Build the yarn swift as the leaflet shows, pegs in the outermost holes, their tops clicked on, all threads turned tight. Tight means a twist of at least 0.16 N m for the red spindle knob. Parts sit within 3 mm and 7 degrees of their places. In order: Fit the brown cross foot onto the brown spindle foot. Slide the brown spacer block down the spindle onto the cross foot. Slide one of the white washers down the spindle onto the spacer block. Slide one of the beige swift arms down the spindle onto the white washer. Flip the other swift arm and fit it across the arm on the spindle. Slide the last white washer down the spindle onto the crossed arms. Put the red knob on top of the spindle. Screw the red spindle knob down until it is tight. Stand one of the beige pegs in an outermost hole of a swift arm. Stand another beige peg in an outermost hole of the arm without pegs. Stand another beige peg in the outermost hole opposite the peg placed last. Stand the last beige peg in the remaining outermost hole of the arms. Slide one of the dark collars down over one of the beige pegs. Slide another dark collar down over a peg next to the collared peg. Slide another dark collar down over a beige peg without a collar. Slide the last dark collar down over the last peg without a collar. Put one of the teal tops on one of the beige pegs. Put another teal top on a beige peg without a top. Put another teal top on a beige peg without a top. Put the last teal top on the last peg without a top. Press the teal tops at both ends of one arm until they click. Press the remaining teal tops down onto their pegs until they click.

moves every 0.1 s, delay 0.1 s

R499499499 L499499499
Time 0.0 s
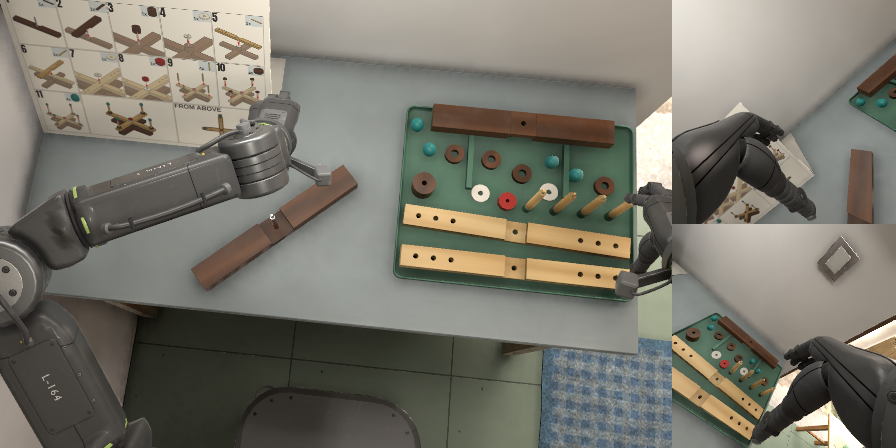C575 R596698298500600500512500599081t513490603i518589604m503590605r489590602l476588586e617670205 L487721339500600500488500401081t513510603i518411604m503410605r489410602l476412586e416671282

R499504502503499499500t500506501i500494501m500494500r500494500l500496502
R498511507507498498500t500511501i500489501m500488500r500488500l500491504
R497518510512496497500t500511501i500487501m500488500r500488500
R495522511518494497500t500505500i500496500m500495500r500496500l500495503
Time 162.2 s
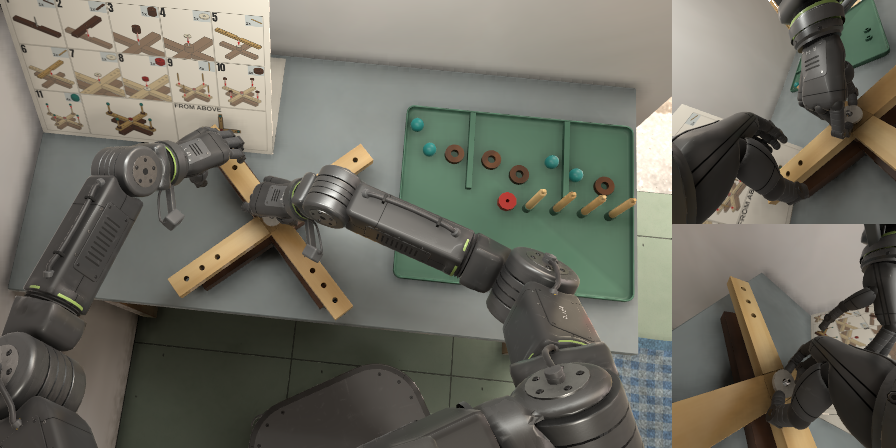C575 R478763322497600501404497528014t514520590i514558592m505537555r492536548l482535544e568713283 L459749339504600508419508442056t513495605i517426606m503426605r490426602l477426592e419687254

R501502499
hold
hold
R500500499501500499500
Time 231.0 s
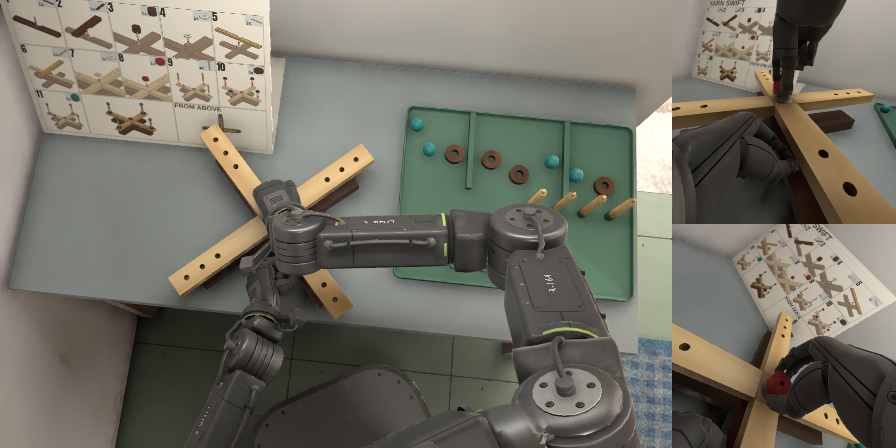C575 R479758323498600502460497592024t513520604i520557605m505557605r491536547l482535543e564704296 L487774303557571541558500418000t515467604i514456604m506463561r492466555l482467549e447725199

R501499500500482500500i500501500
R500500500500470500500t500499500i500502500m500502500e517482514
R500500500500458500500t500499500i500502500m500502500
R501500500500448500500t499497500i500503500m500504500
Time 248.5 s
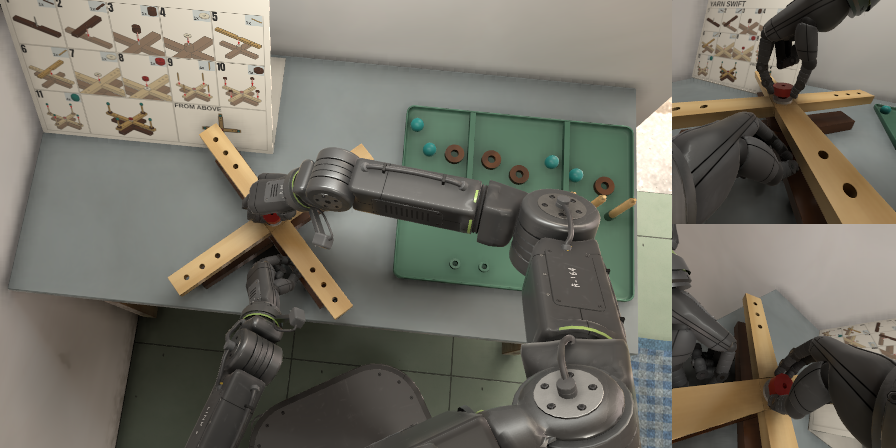C575 R478758322497600499401497512022t511521604i520554605m505558605r491536547l482535542e572699299 L487774304557571541558501418000t515468604i514454605m506463562r492466555l482467549e448725199

R501500501500502500500t508520494i499494498
hold
hold
Rt508518494i499495498m500487495 L500500500500500500500
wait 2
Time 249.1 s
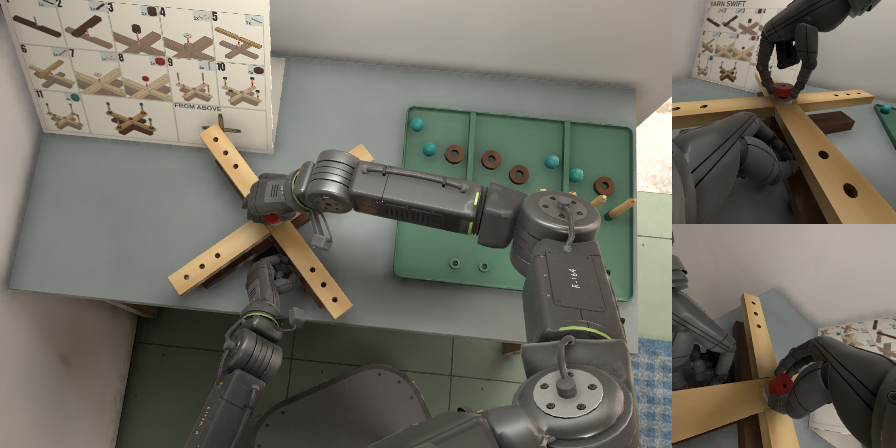C575 R478758322497600499401497514022t511521604i520554604m505558605r491536547l482535542e572700298 L487774304557571541558501418000t515468604i514455605m506463562r492466555l482467549e448725199

hold
hold
hold
L500500499
hold
Rt509518495
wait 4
Rt504509498i499497500m499493498 Li500498500
Rt499500500i500499500m500499500 Lt498503500i499496500
Rt500499500i500501500m500501500 Lt498506501i499494501m500500501r500500501l501501501
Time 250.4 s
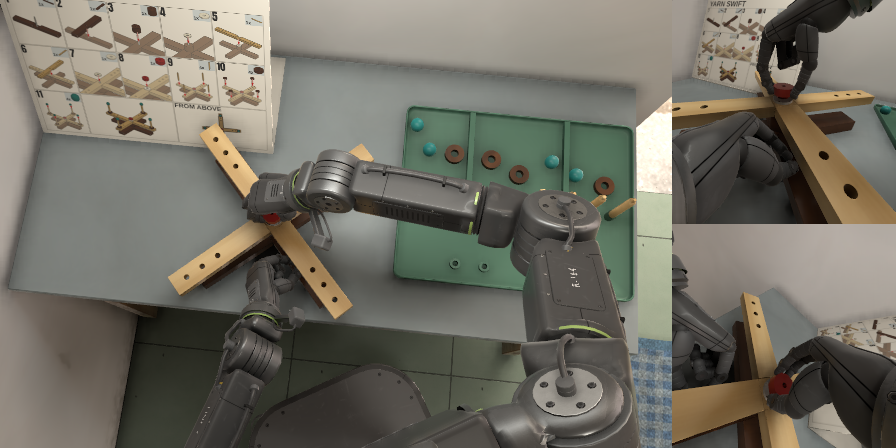C575 R478758322497600499401497514023t512521604i520554605m506558606r491536547l482535542e572700298 L487774304557571541558501418000t514469604i514453605m506463562r492466555l482467549e447725199

Rt500499500i500502500m500501500 Li499494501
Rt501498500i500502500m500502500 Lt498506501i499494501
Rt500497500i500503500m500502500 L501500500t498506500i499494500
R500499500t500492500i500510500m500508499r500500502l500499503
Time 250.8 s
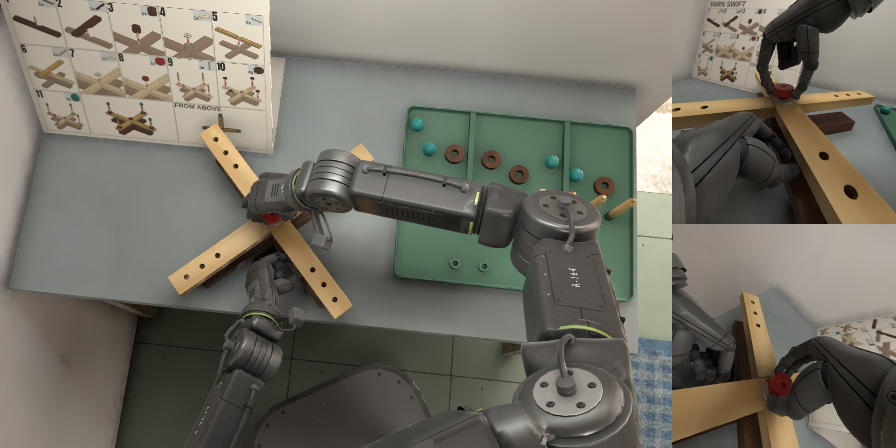C575 R479758322497600499401497514028t512518604i521557605m506561606r491536547l482535542e572700298 L486774304557571541558501418004t514472604i513449605m506463563r492467556l483467550e447725199

Rt500492500i500514500m500508499r500499503 Lt498505500i500495500
Ri499509500r500498504l500498505 Li500497501
Ri499503500m499502500r500499505l500499503 Lt499497500i500502500
Rr500500503l500500503 Lt500488497i501512497m500500498r499500498l500500498
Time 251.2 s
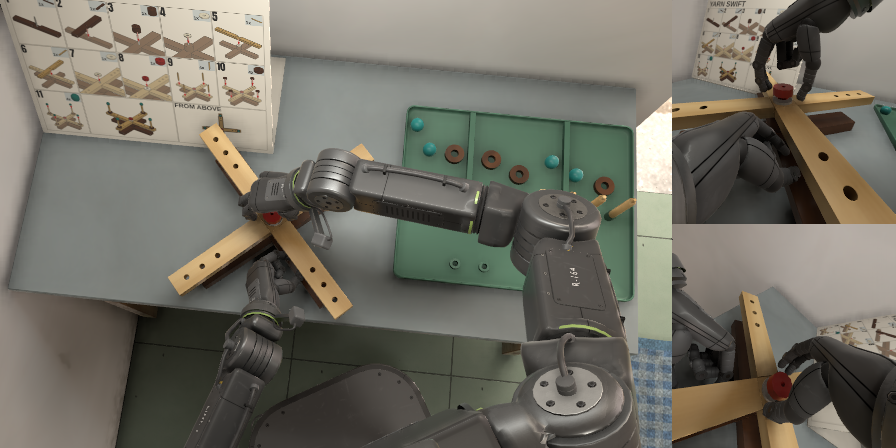C575 R479758322497600499401497514046t512511604i520569605m506569605r492534551l482533547e572700298 L487774304557571541558501418009t513475604i513445605m506463563r492467556l483468550e447725199

Rr500501503l501500501 Lt501479493i503521492m500500497
R500493499r500500502l501500501 Lt501481493r500500497
R501480499l500500501 Lt499510503i498491503m500500501r500500501l500500501
R509469499497502502500l500500501
